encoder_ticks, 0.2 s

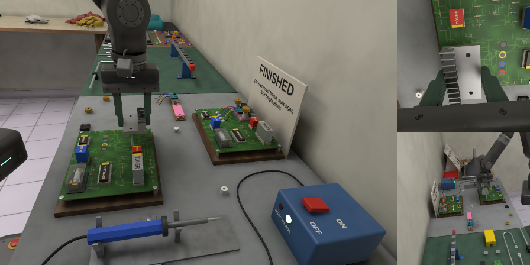R joints -33 33 106 0 41 -77, 427 159 86, 0 0 -100, -94 -34 0, 47. Torso joints 428. Base. Camera 613 -329 361, -7 86 -51, 99 12 7
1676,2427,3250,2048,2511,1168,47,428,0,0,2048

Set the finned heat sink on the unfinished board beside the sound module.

1676,2457,3255,2047,2476,1169,37,428,0,0,2048
